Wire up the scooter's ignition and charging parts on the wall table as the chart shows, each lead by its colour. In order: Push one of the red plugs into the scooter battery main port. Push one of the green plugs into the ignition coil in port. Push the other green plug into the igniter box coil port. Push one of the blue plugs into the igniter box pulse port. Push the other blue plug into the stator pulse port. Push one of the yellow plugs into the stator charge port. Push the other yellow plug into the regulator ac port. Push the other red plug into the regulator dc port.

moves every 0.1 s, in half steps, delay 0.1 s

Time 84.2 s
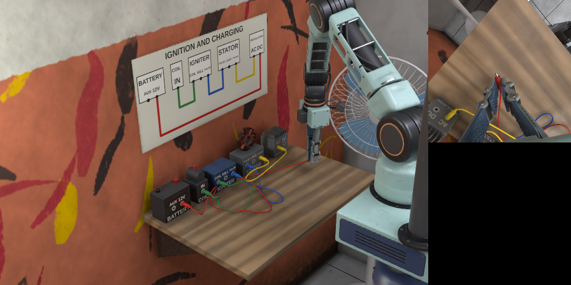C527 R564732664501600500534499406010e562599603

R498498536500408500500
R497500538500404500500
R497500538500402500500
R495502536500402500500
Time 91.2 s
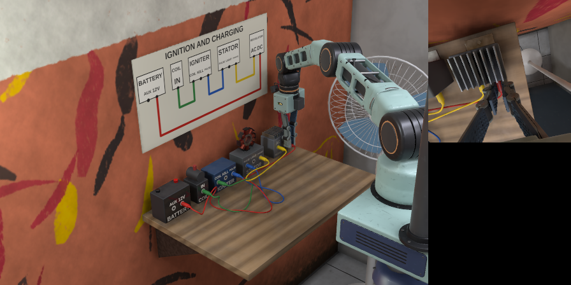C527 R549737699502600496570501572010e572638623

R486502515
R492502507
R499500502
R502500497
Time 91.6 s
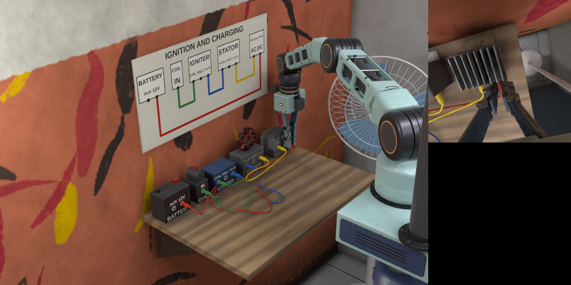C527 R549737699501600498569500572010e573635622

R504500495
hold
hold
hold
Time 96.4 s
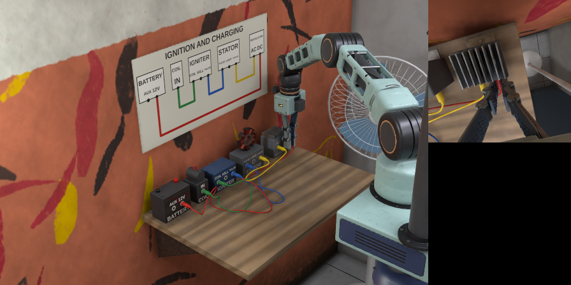C527 R549738698501600499569500572011e573631622

hold
hold
hold
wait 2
R493500510
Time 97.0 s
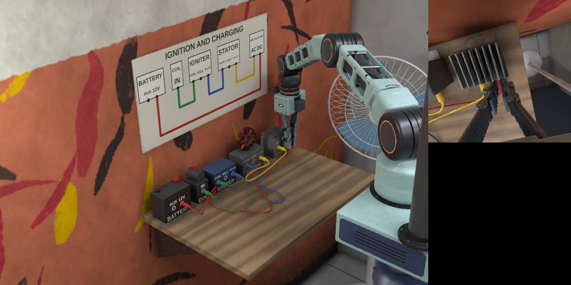C527 R549738698501600499569500572010e573631622

R484500518
R475500526
R469500531
hold
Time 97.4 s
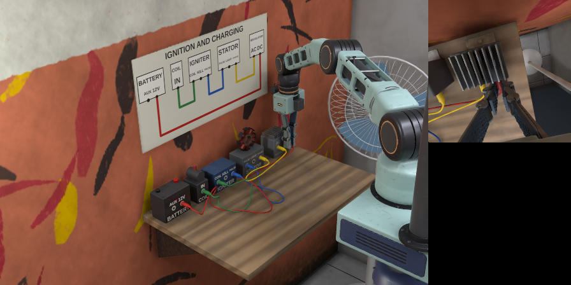C527 R549738698502600497569501572010e572638622

R477500523
hold
hold
R489500512
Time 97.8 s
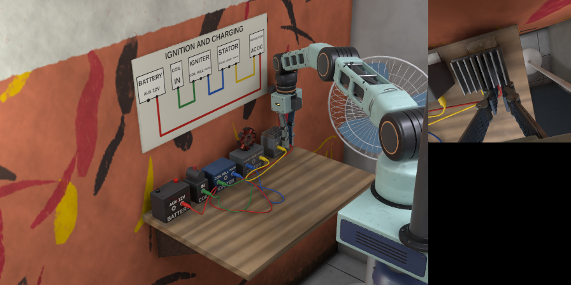C527 R548738699503600496570500572010e571641623

R498500503508500506513
R500500500
R501498498
R504494498
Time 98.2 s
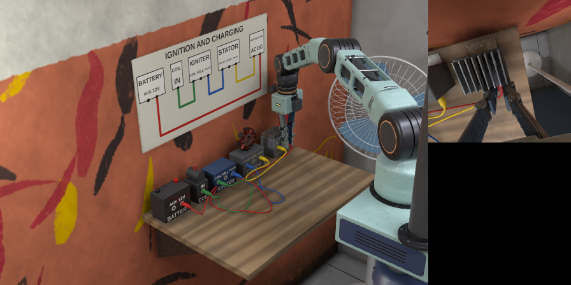C527 R547738699501600499569500572018e572635622

R505490496
R509476492
R513462482
R511444473
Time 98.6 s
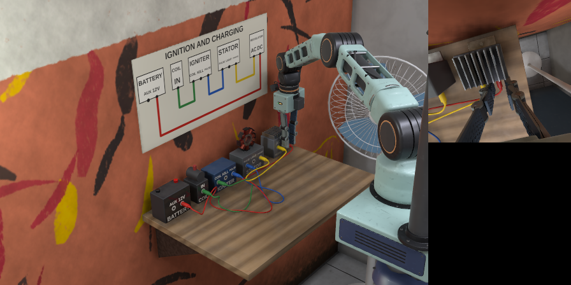C527 R549735698501600500569500572023e573630621

R502434464498500499540
R485420451498500499540
R468410436497500500540
R455398423499500502540
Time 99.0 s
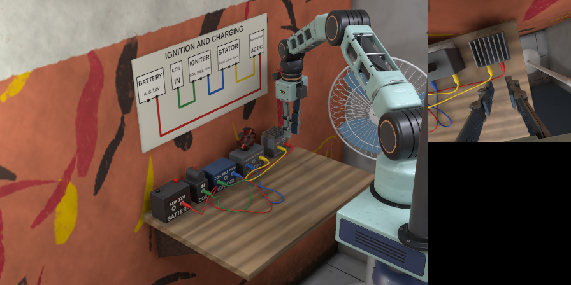C527 R549721690501600500569499572034e574612615

R448392416498500499540e496404432
R446392412498500499540e496412429
R446400412497500500540
R448414413497500500540
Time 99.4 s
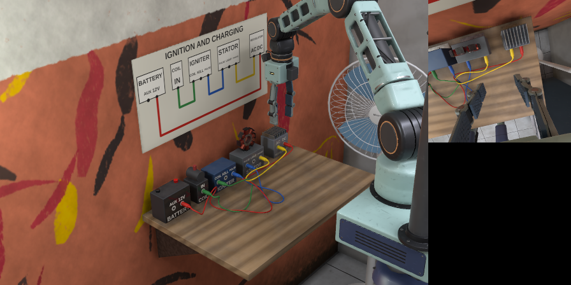C527 R538698673500600501569499572068e573591601

R449434419498500499540
R458462433498500499540
R469484451497500500532
R482494471
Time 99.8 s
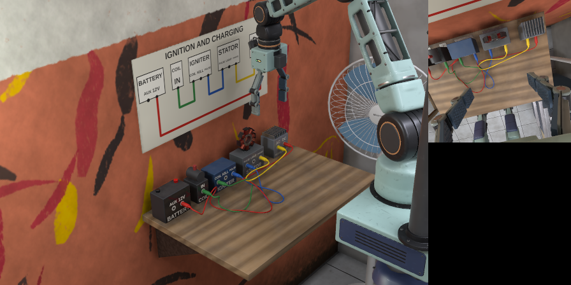C527 R528683655501600501570499572120e572579587

R491498486
R498500496498498499500
hold
hold
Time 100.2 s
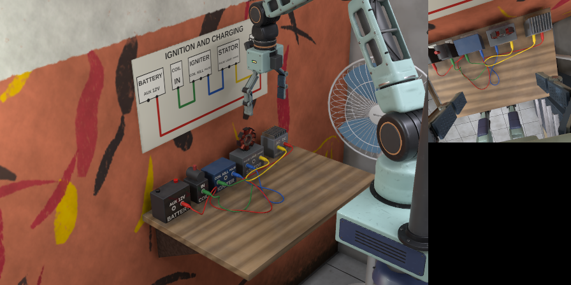C527 R526683651501600500569500572138e571578585

hold
hold
hold
hold
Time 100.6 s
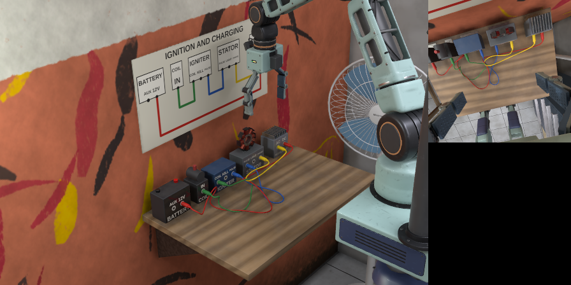C527 R526683651501600500569500572138e571578585

hold
hold
hold
hold
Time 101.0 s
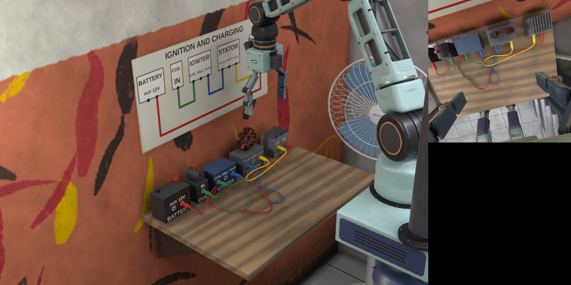C527 R526683651501600500569500572138e571578585

done
